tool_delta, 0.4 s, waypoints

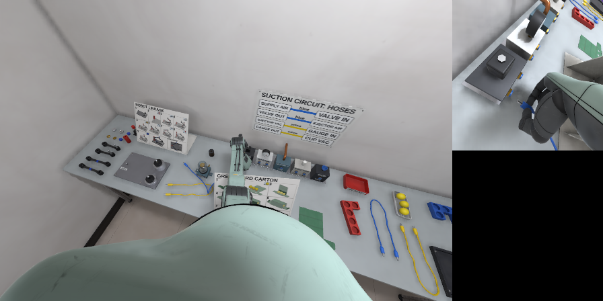R 77 941 552, -41 89 19, 83 45 -32, 0, tips 24 42 127, 25 68 130, 8 54 75, -14 52 67. Base. Head 20 55. Camera 991, 0 82 58, 100 0 0

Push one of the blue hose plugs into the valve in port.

R504502504499501500501t503521490i505479486m500500501r500500500 B500500500
